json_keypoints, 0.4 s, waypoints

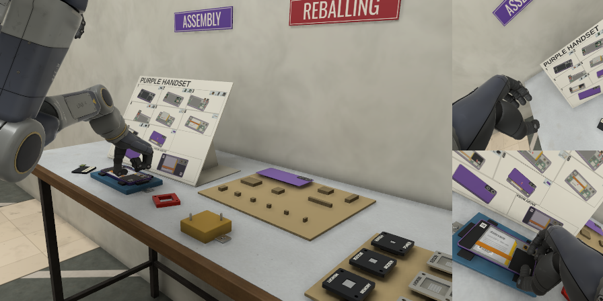R 378 -56 33, 7 16 -98, 93 -37 0, 12, tips 17 27 107, 18 63 108, 6 44 74, -10 40 66, -21 39 59. L 514 256 396, -1 0 -100, -96 26 1, 38, tips 15 -21 125, 21 -74 125, 4 -73 125, -13 -73 121, -28 -76 109. Base. Camera -350 -633 335, 89 38 -25, 40 -92 1
{"right": {"points": [370.5, -75.5, 150.9, 363.5, -50.5, 32.6, 393.1, -62.1, 32.7], "thumb": [17.2, 26.6, 106.7], "index": [17.8, 63.2, 108.1], "middle": [6.1, 43.6, 74.0], "ring": [-10.3, 40.2, 66.1], "little": [-21.4, 39.2, 59.5]}, "left": {"points": [515.0, 256.1, 515.8, 486.4, 263.7, 396.0, 542.1, 248.4, 395.7], "thumb": [15.2, -20.7, 124.7], "index": [21.1, -73.6, 125.0], "middle": [4.1, -73.3, 125.3], "ring": [-12.7, -73.4, 121.4], "little": [-27.7, -75.9, 109.5]}, "base": [0.0, 0.0, 0.000]}

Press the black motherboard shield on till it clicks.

{"right": {"points": [370.5, -76.3, 147.1, 367.3, -52.5, 29.0, 389.4, -61.2, 29.0], "thumb": [17.8, 31.9, 106.7], "index": [18.8, 55.3, 108.2], "middle": [6.1, 44.1, 73.8], "ring": [-10.4, 40.1, 66.2], "little": [-21.1, 39.2, 59.5]}, "left": {"points": [514.4, 255.7, 516.2, 485.5, 263.4, 396.4, 541.7, 247.9, 396.0], "thumb": [15.5, -20.3, 124.5], "index": [21.1, -74.1, 124.9], "middle": [4.8, -72.5, 125.3], "ring": [-12.6, -73.6, 121.6], "little": [-27.8, -76.0, 109.5]}}
